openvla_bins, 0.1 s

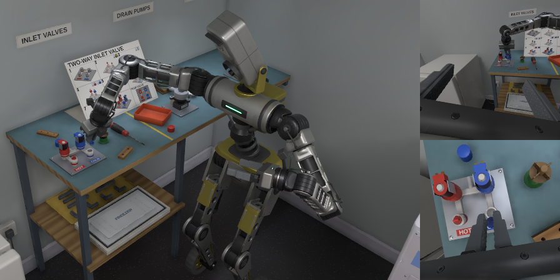R -470 -6 1795, -41 55 73, 65 -39 65, 12. L 85 83 1396, -92 -23 33, 37 -18 91, 110. Base. Camera 1154, 8 -82 -57

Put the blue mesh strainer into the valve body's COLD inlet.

124 132 133 128 128 128 18 128 128 128 128 128 128 255 128 128 128
